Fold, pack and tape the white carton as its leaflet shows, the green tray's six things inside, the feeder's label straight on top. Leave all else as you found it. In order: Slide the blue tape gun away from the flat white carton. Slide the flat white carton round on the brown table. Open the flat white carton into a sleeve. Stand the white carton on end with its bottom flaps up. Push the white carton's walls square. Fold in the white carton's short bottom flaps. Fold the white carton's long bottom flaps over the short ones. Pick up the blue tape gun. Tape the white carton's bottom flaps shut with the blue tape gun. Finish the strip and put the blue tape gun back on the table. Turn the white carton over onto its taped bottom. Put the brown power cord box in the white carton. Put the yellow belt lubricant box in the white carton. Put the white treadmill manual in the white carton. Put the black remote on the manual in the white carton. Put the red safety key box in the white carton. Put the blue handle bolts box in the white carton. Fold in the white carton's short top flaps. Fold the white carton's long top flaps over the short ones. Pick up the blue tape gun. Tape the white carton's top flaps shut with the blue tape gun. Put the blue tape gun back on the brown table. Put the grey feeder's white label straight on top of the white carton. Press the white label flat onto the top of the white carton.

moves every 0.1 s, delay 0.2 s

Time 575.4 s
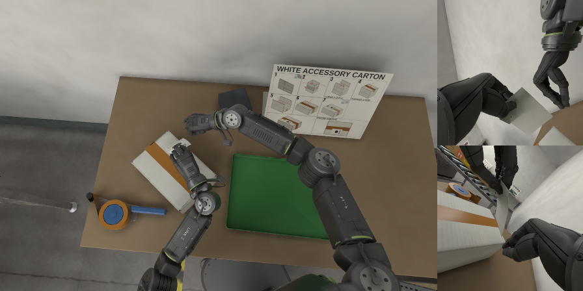C571 R472724338466594501406466502000t512534604i518542606m503541605r490542602l477575592e569683297 L466707317452555568525583450000t512463602i518457606m502457604r490464599l477460592e455719212

B498492539
B498494527
B499497516
hold
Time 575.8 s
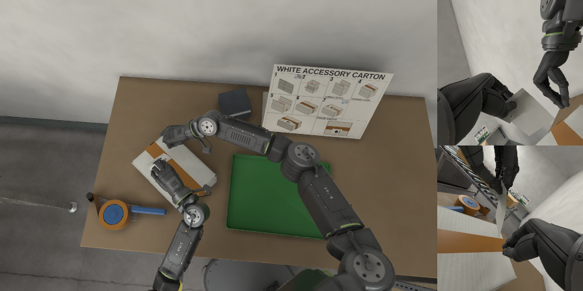C571 R455724327466594496407466488000t512534604i518542606m503541605r490542602l477575592e557683301 L452707305442555560532583455000t512463602i518458605m503456604r490464600l477460592e457719199

hold
hold
hold
R503499498 L502499498
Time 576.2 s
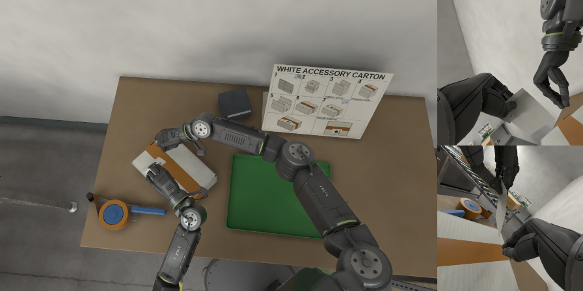C571 R452724325466594495407466485000t512534604i518542606m503541605r490542602l477575592e555683301 L449707303440555558534583456000t512464602i518458605m503456604r490464600l477460592e457719197

R504499497 L503499497t502473484
R506499496500501500500 L504499495500501500500
R506499496 L505500495
R505499496
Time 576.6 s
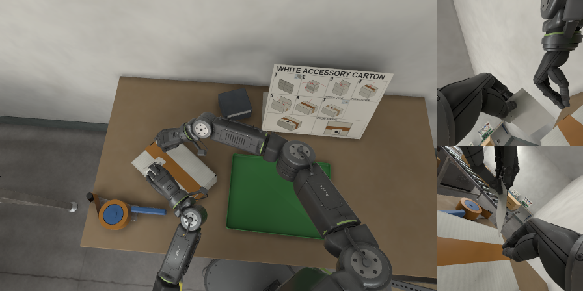C571 R453724324466594495407466485000t512534604i518542606m503541605r490542602l477575592e556683302 L450706303440555558534583456000t512464602i518458605m503456604r490464600l477460592e457719197

hold
L501499498
hold
hold
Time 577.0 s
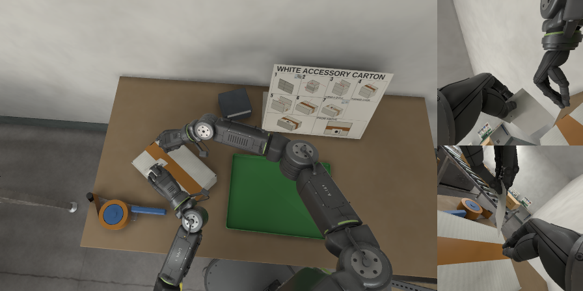C571 R454724324466594495407466486000t512534604i518542606m503541605r490542602l477575592e558683302 L451707302441555559533583455000t512464602i518458605m503456604r490464600l477460592e457719196

R501499499
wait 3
L500500498
hold
hold
L500499499
hold
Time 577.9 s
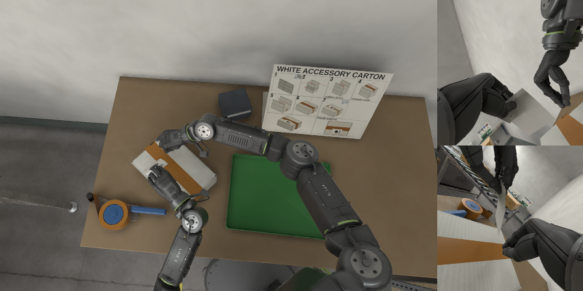C571 R454724324466594495407466486000t512534604i518542606m503541605r490542602l477575592e558684302 L451707301441555559533583455000t512464602i518458605m503456604r490464600l477460592e457720196

hold
L500503500501498499500
L499508500503497499500
L499517502504494498500
L498523503505492497500
L498526502505492497500
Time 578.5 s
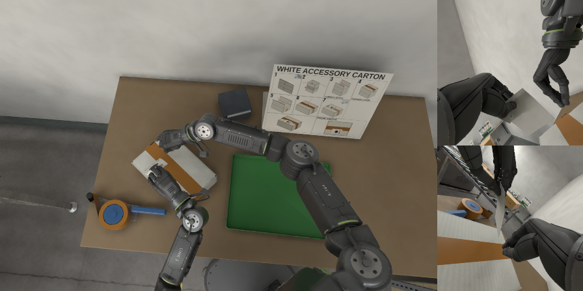C571 R454724324466594495407466486000t512534604i518542606m503541605r490542602l477575592e558684302 L450708302440555558535583457000t512464602i518458605m503456604r490464600l477460592e458720196

L499525501504493498500
L502523497
L506521494
L510520490501499499500
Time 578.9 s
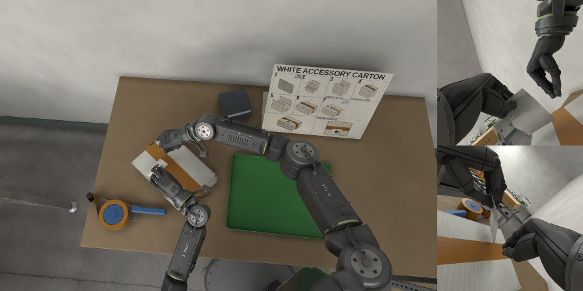C571 R454724324466594495407466486000t512534604i518542606m503541605r490542602l477575592e558683302 L450716303437554556540584464000t512464602i518458605m503456604r490464600l477460592e463722197

L513521487e505505491
L514523486
L514525486t503473484i497527483m501513492r500501500
L511523489
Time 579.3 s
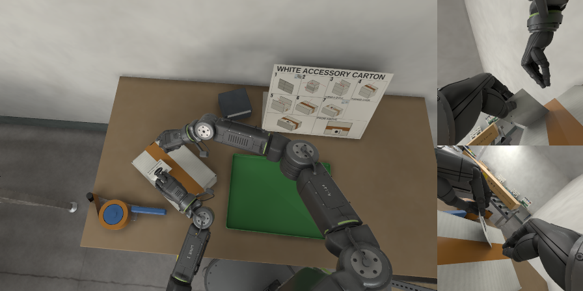C571 R454724324466594495407466486000t512534604i518542606m503541605r490542602l477575592e558683302 L453723300437554556542584466000t512464602i518458605m503456604r490464600l477460592e466724195

L508517492
L505510495
hold
L501502498
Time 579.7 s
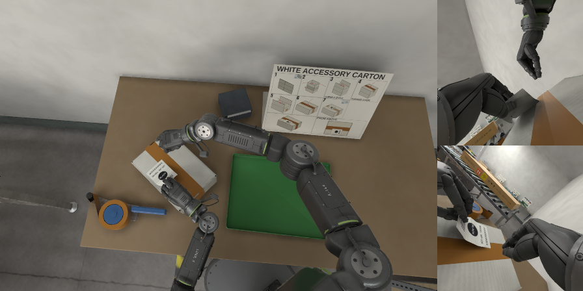C571 R454724324466594495407466486000t512534604i518542606m503541605r490542602l477575592e558683302 L456730297437554556542584466000t512464602i518458605m504456604r490465600l477460592e467725192

hold
hold
hold
R494507490
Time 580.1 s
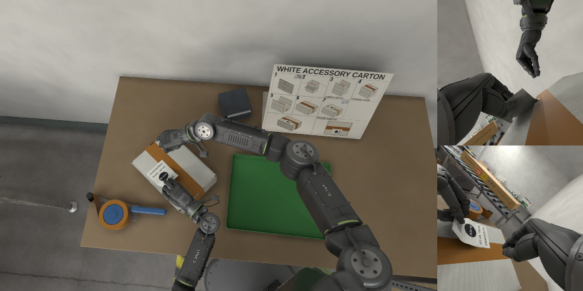C571 R454724324466594495407466486000t512534604i518542606m503541605r490542602l477575592e558683302 L456731297437554555542584466000t512464602i518458605m504456604r490465600l477460592e468726192

R488514482
R483519475
R481519473
R484518476
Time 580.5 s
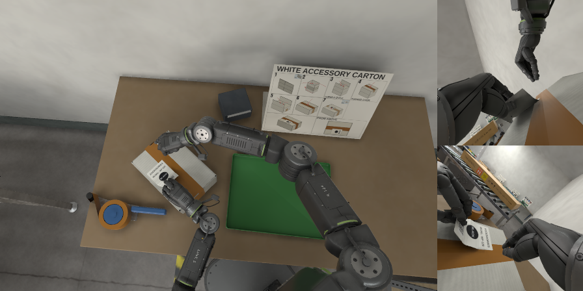C571 R452727321466594495407466486000t512534604i518542606m503541605r490542602l477575592e557684301 L456731297437554555542584466000t512464602i518458605m504456604r490465600l477460592e468726192

R488517481
R493518488
R497518493
R500514497
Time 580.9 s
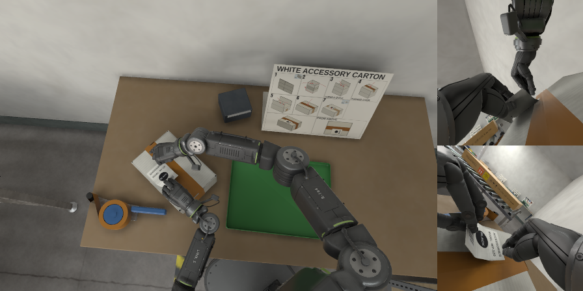C571 R447733314466594495407466486000t512534604i518542606m503541605r490542602l477575592e553687299 L456731296437554555542584466000t512464602i518458605m504456604r490465600l477460592e468726192

R500509498
R501506499t502510496i499493497m501498499
R499504498t504524487i498484492m501493496l500499500
R495499493t507536475i497476486m501489493l500498501
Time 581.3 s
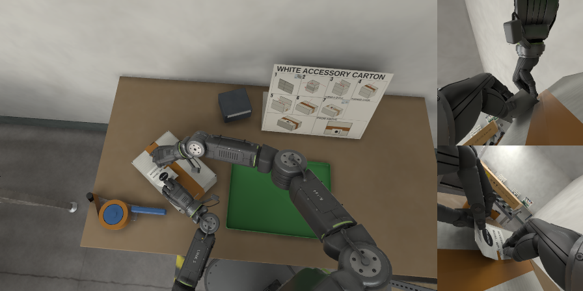C571 R446736313466594495407465486000t512537604i518543606m503541605r490542602l477575592e551690297 L456731296437554555542584466000t512464602i518458605m504456604r490465600l477460592e468725192

R489494488t507535474m501489493 Lt504473484m501513491r500501500
R484493481l500498500e488493499
R481495478t507531477l500499500
R485502481
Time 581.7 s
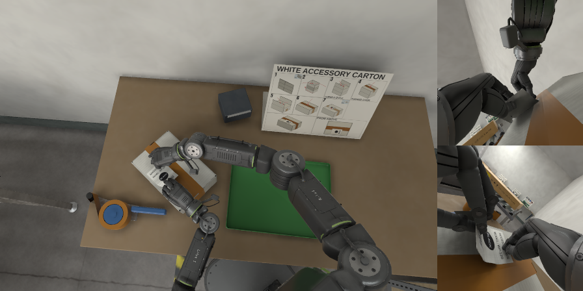C571 R444736311466594495407466486000t512542601i518540604m504541604r490542602l477573592e550690297 L456731297437554555542584466000t512464602i518458605m503456604r490465600l477460592e468726192

R491508488l500499500
R497508494t507530477
hold
R501500498t507527480i497480489m501491495
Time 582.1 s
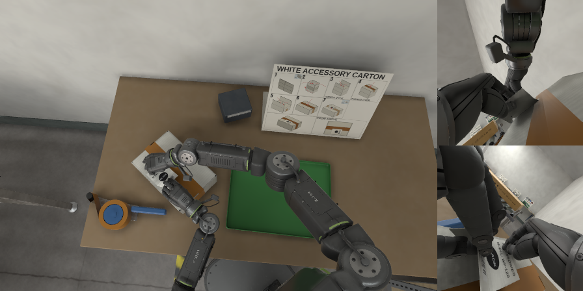C571 R440737307466594495407466486000t512543601i518540605m503540604r490542602l477572592e546689295 L456731296437554555542584466000t512464602i518458605m503457604r490465600l477460592e468726192

R502495499t504520486i499485493m501493497
R509492500t502513491i499489495m500495498 L500501499
R516491501t501505496i501494498m500497500l500501500 L500503499
R519495501t501498499i504500500m500500501 L501504499
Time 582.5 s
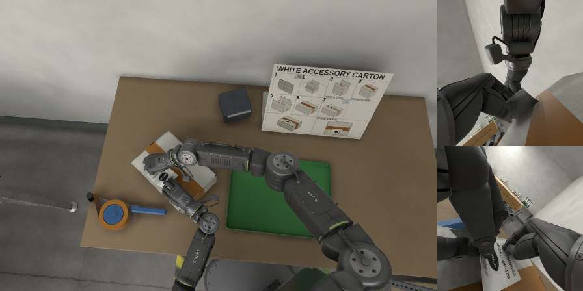C571 R440736306466594495407466486000t511542601i517541605m504541604r490542602l477571592e546689295 L456731296437554555542584466000t512464602i518458605m503456604r490465600l477460592e468726192

R517501501t501496500i505503501m500500501l500502500 L501504499
R511507501 Li497528482m502514491r501501500
R505510500t499497500l500502500
Ri501503501
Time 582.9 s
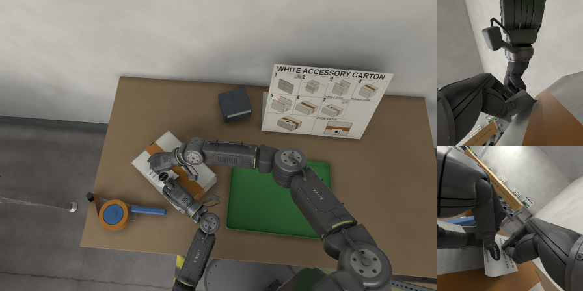C571 R445735307466594495407466486000t511538601i519540605m503540605r490542602l477573592e552688298 L457731297437554556541584466000t512463602i518458605m502455604r490465600l477460592e468726192

R501506499t499498500l500501500
Rl500501500 Lr500502498
hold
hold
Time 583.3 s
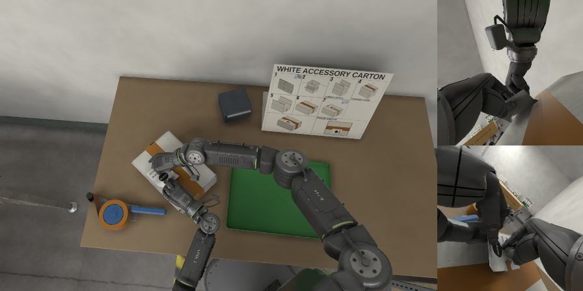C571 R446736307465594495407465486000t511538600i520540605m502540604r490542602l476574592e553690298 L457731296437554556541584466000t512463602i518458605m503455604r491465600l477460592e468726192

L499500500
Rm500501501l501501500
hold
hold
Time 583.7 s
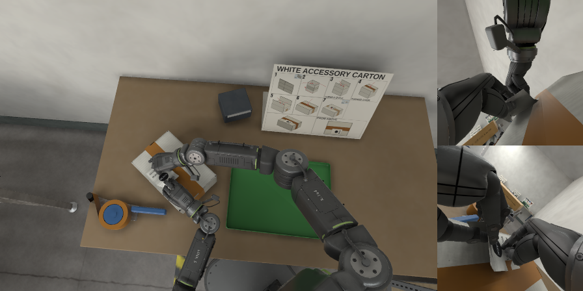C571 R446736307465594495407465486000t511538600i520540605m502540604r490542602l476575592e553690298 L457731296437554556541584466000t512463602i518458605m503455604r491465599l477460592e468726192

L500500500
hold
Rl500499500
hold
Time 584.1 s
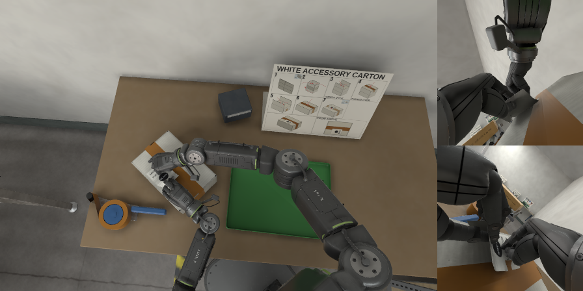C571 R446737307465594495407465486000t511538600i520541605m503540604r490542602l477576591e553690298 L456731296437554556542584466000t512463602i518458605m503456604r491465599l477460592e468726192

Lt504474484i497527482
Lt505474483i497527483r501502499
Rl500499500
Li497526483
hold
Rl500499500 Lt502484491i499516492m501508495r500501499
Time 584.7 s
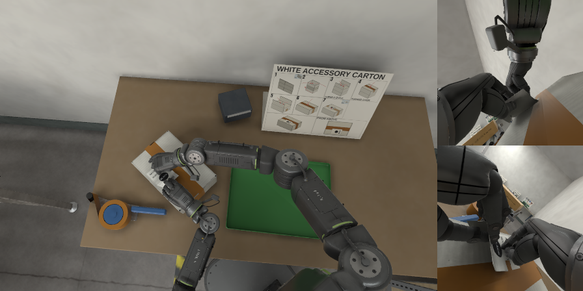C571 R446737307465594495407465486000t511538600i520541605m503540604r490542602l477573592e553690298 L456731297437554555542584466000t512464602i518458605m503456604r491466599l477460592e468726192

Lt499499498i500501499m500501499r499500500
Lt499503499i501497501m500499500r500499500l500499500
Lt499504500i502496501m499498500r500498500l500498500
Rl500499500 Lt499504500m500498500r500497500l500497500
Ri500501500 Lt499505501i500497500m500498500r500497500l500497500
